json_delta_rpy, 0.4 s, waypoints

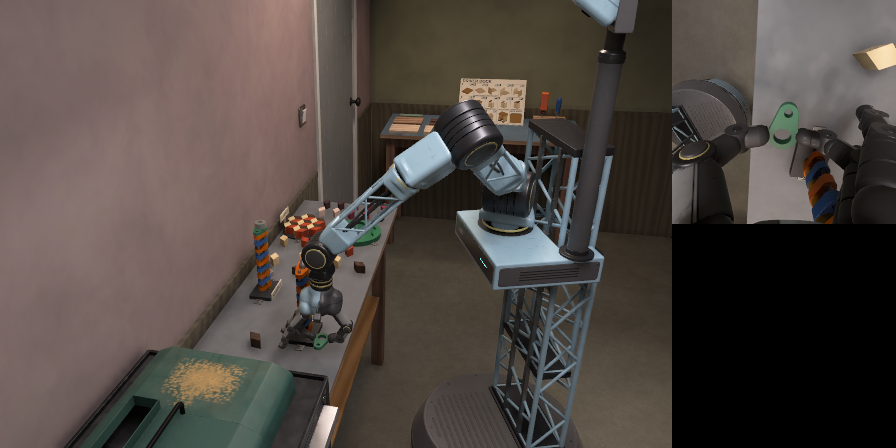R 639 215 65, 3 -2 -100, 97 -24 3, 31, tips 0 -30 157, 30 101 173, 0 24 159, -30 108 170. Base. Camera 708 1483 1017, -8 -90 -43, -99 10 -2

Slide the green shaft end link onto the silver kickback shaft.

{"arm": {"position": {"x": 14.6, "y": -16.4, "z": 98.9}, "rotation": {"roll": -1.0, "pitch": 0.6, "yaw": 3.9}, "grip": 0.11, "thumb": {"thumb_x": 0.0, "thumb_y": 17.5, "thumb_z": -8.4}, "index": {"index_x": 0.0, "index_y": -6.4, "index_z": 3.1}, "middle": {"middle_x": 0.0, "middle_y": -26.6, "middle_z": -14.1}, "ring": {"ring_x": 0.0, "ring_y": 0.3, "ring_z": -0.1}}}
